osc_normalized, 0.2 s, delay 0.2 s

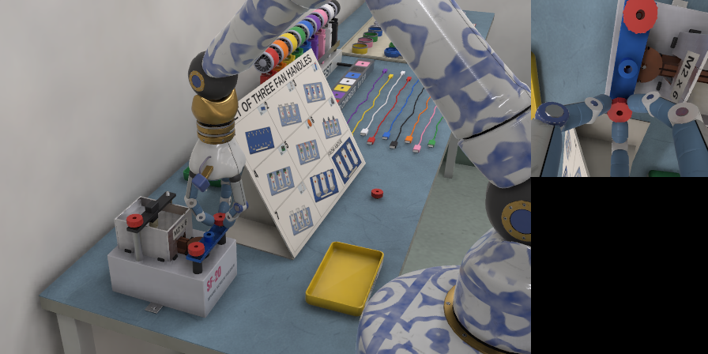R 545 -36 132, 0 -1 -100, 99 -13 0, 20, tips 0 -17 146, 16 9 146, -16 10 146. Base. Camera -33 666 714, 50 -72 -49, -82 -57 0

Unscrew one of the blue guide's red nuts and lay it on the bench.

[-0.002, 0.000, 0.000, 0.006, 0.015, 0.677, 0.92, 0.000, 0.000, 0.000, 0.000, 0.000, 0.000, 0.000, 0.000, 0.000, 0.000, 0.000, 0.000]
